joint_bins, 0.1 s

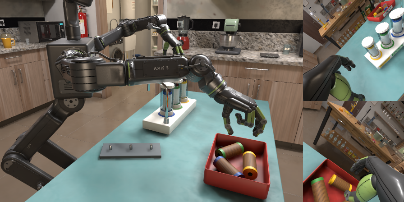R joints 115 73 -114 77 66 -52 42, 567 -586 126, 17 -11 -98, 85 -48 20, 51, tips 15 14 124, 24 80 125, 7 80 126, -10 41 63, -22 40 57. L joints 114 38 -94 96 103 -62 13, 505 69 211, -1 -1 -100, -68 74 0, 75, tips 15 -2 125, 24 -92 126, 6 -91 125, -10 -40 66, -21 -39 59. Torso joints 341. Base. Camera 224 -1122 432, 13 93 -35, 99 -14 1

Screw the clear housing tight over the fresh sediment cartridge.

135 132 136 138 126 113 127 134 128 128 128 128 128 128 128 128 128 128 128 128 128 128 128 128 128 128 128 128 128 128 198 128 128 128 128 128 128 128 128 128 128 128 128 128 128 128 128 128 128 128
